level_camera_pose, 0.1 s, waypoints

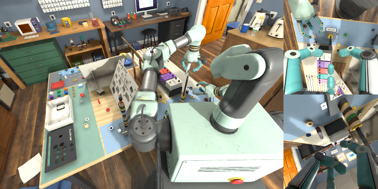R 382 700 740, -49 53 69, -68 -73 9, 50, tips 0 27 98, 31 18 147, -31 18 147. L 276 512 718, 0 100 0, -49 0 -87, 45, tips 0 31 132, 26 -15 132, -26 -15 132. Base. Camera 857, -4 70 71, 100 5 0
R596675435451553569432427509050t500500500i500500500m500500500 L569628429500600500451500413045t500500500i500500500m500500500 B500500500

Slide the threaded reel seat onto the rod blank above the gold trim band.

R593683455448566554441427534051t500502503 L569628429499600500451499413044i500501500m500501500
